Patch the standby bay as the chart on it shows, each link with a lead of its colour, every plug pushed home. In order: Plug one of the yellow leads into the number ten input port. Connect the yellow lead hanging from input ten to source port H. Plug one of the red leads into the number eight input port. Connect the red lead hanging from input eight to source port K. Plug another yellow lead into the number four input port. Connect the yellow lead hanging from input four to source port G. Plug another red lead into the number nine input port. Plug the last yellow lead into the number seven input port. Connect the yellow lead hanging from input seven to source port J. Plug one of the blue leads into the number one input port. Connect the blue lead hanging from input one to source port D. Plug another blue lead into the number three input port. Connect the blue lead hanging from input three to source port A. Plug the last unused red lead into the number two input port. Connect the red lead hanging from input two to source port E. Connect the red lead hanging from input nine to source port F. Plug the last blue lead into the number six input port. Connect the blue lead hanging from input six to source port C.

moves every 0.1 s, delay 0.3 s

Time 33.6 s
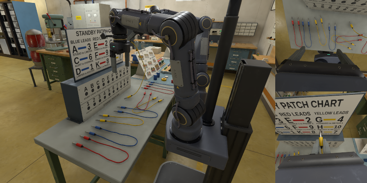C526 R488530514434568531542500591012e604504503 L483553430500600500544500590110e535504373

R515526530497518495500
R516528530496517495500
R516531529495516495500
R516534527495515495500
R515541524494510494500
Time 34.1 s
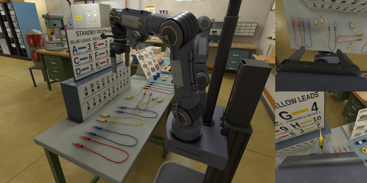C526 R496544531453576545570500572012e602504503 L483553430500600500544500590110e535504373

R514546521493504494500
R512551515492497494500
R509553507493491495500
R505553498496486496500
R502553491498484498500
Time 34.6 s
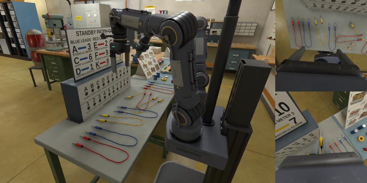C526 R503568543468586541578500562012e598505506 L483553430500600500544500590110e535504373

R499553486499483499500
R497551485499483500500
R495551486500484500500
R492550488500486500500
R488539495500490500500
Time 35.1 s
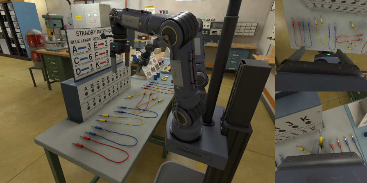C526 R503597539462589527558500582012e593507509 L483553430500600500544500590110e535504373

R486524502500495500500
R488513504500498500500
R492506503500499500500
R496501502
R498500501
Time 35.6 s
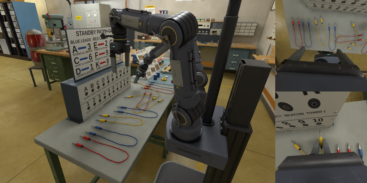C526 R497615537459589520544500590012e580512514 L483553430500600500544500590110e535504373

hold
hold
hold
R496499500
R491500501
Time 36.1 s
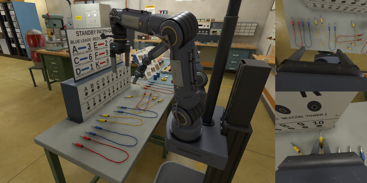C526 R495616538459589520544500590012e579513515 L483553430500600500544500590110e535504373

R488500503
R487499506
R486498507
R485499507
R484498508
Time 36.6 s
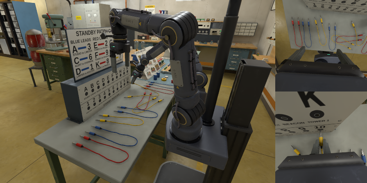C526 R490616540459589520544500590012e575515516 L483553430500600500544500590110e535504373

R482498508
R485498507
hold
hold
R493498503
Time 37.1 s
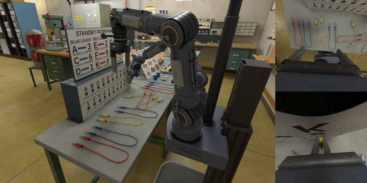C526 R485616542461590520544500590012e571518519 L483553430500600500544500590110e535504373

R495498502
R499498500
R501498499
hold
R501499498500499501514
hold
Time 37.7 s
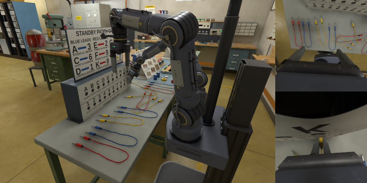C526 R485616542460589520544500590012e572518518 L483553430500600500543500590110e535504373

R501499498500500501500
hold
R501499500
hold
hold
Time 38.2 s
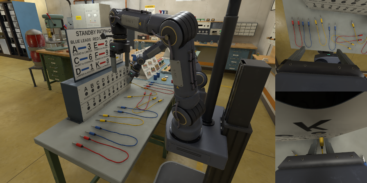C526 R485616542459589520544500590026e572517518 L483553430500600500543500590110e535504373

hold
R507487496500498500500
R513477491500496499500
R515475481500490497500
R511482469499484495500
R505493465498482495500
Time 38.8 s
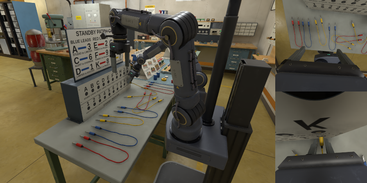C526 R487613541458589519542500591026e577515517 L483553430501600500544500590110e535504373

R500503463498482495500
R497509464499482494500
R496511464500481494500
R496513465500481495500
R497515466500482495500
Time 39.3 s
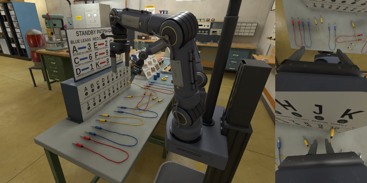C526 R490608525462592506514500599026e579515518 L483553430500600500544500590110e535504373

R498519472500484495500
R498521481500488496500
R499517490500493498500
R500510496500497500500
R502505499
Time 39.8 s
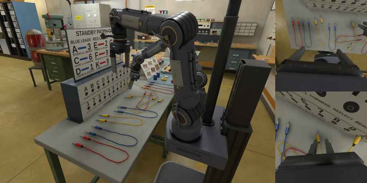C526 R488617508472596495482500598026e569519519 L483553430500600500544500590110e535504373

R502503500
Re499503503
hold
hold
R500506500
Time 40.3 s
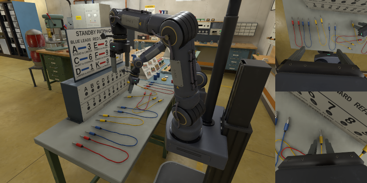C526 R488622506473596494477500597026e568521520 L483553430500600500544500590110e535504373

R500513499
R501516499500501499500
R501516499
R501516499501501500500
R501514499
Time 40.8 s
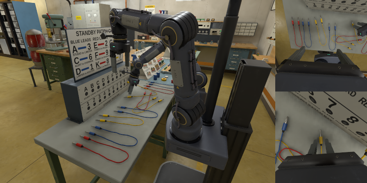C526 R487626506473596494478500597026e565523521 L483553430500600500544500590110e535504373

R501507499500501500500
hold
hold
R501499500500500500474
hold
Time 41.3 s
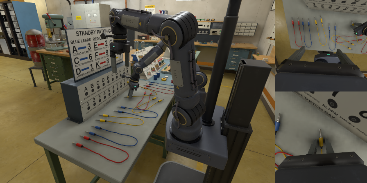C526 R488632506474596495479500598026e562525520 L483553430500600500544500590110e535504373

hold
hold
hold
hold
hold
hold
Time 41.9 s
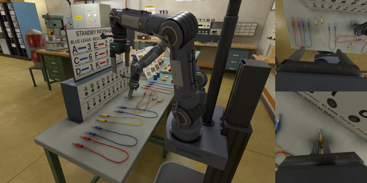C526 R488632506474596495479500598012e562525520 L483553430500600500544500590110e535504373

R500486500500502500500
R500472500500504500500
R501462501500510500500
R502458502500516500500
R503459503500519500500
R504463504500519500500
R504464504500519500500
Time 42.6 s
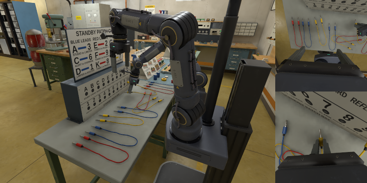C526 R488617507473596499494500600012e569518516 L483553430500600500544500590110e535504373

R504464505500519500500
R503462506501519500500
R501464508501518499500
R493475510500514499500
R485490512500509500500
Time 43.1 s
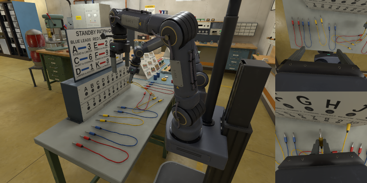C526 R489598510474596508529500596012e577511509 L483553430500600500544500590110e535504373

R485500509500504500500
R491503505
R496502502
R499501501
hold
